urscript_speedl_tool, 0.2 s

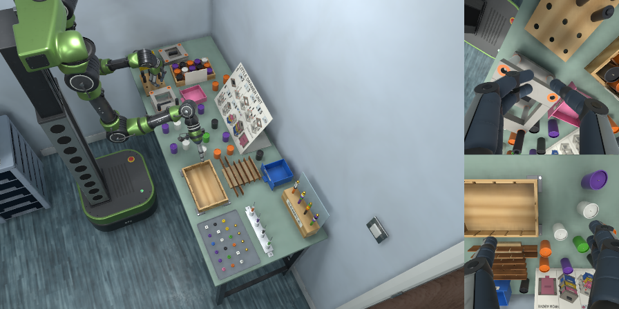R -80 1490 970, 0 100 0, -48 -1 88, 126, tips 0 -75 146, 12 74 147, -12 74 147. L -315 1527 1435, -1 100 -1, 59 1 81, 23, tips 0 21 146, 12 -19 146, -12 -20 147. Base. Camera 1669, 6 84 53, 100 -7 0

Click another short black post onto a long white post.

speedl(in_tool([0.000, 0.000, 0.000, 0.00, 0.00, 0.00]), a=5) # right
rq_move(0) # right
set_thumb([0.000, 0.000, 0.000]) # right
set_index([0.000, 0.000, 0.000]) # right
set_middle([0.000, 0.000, 0.000]) # right
speedl(in_tool([0.230, 0.052, 0.062, -0.01, -0.01, -0.26]), a=5) # left
rq_move(207) # left
set_thumb([0.000, 0.000, 0.000]) # left
set_index([0.000, 0.000, 0.000]) # left
set_middle([0.000, 0.000, 0.000]) # left
set_base([0.000, 0.000, 0.00])
